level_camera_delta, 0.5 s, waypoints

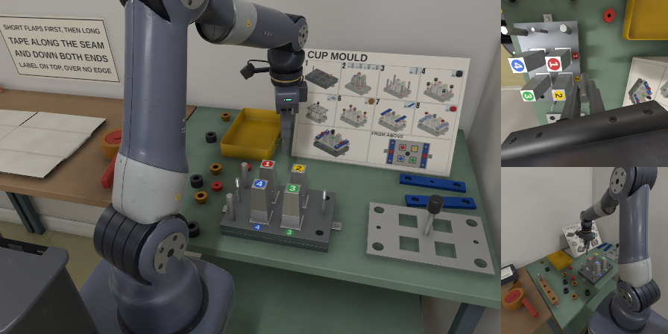R 55 491 780, -1 100 0, 1 0 100, 15. Base. Camera 681, -3 61 80, 100 5 0

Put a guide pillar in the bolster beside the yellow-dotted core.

R588530438500500499485
